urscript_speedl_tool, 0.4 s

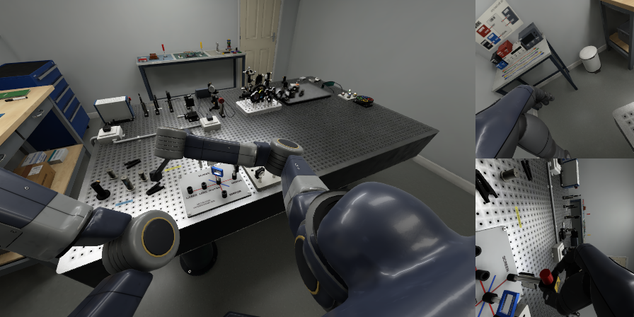R -149 412 487, 46 77 44, -70 0 72, 13, tips 16 27 124, 15 65 125, 7 45 63, -10 43 56, -22 42 51. L -437 274 78, 2 100 7, 86 -5 50, 96, tips 15 12 123, 21 -106 124, 4 -106 125, -13 -107 122, -28 -104 102. Base. Head -36 42. Camera 607, 0 67 74, 100 0 0

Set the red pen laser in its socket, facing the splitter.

speedl(in_tool([0.163, 0.012, -0.020, 0.45, -0.01, 0.56]), a=5) # right
rq_move(255) # right
set_thumb([0.000, 0.000, 0.000]) # right
set_index([0.000, 0.000, 0.000]) # right
set_middle([0.000, 0.000, 0.000]) # right
set_ring([0.000, 0.000, 0.000]) # right
set_little([0.000, 0.000, 0.000]) # right
speedl(in_tool([0.000, -0.002, 0.000, 0.00, 0.00, 0.00]), a=5) # left
rq_move(0) # left
set_thumb([0.000, 0.000, 0.000]) # left
set_index([0.000, 0.000, 0.000]) # left
set_middle([0.000, 0.000, 0.000]) # left
set_ring([0.000, 0.000, 0.000]) # left
set_little([0.000, 0.000, 0.000]) # left
set_base([0.000, 0.000, 0.000])
set_head([0.00, 0.00])
